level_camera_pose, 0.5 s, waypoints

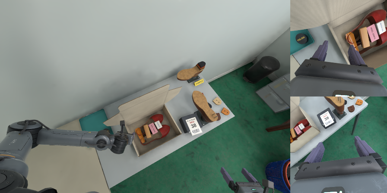R 426 713 -77, -1 75 66, 100 4 -4, 94. L -111 842 118, 7 93 36, 98 0 -18, 63. Base. Head 20 66. Camera 1791, 0 91 41, 100 0 0
R606678231499575566600504496094 L472711279507593536598500482063 B500500500 E500500

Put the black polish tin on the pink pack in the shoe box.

L437717273527585546586500449068
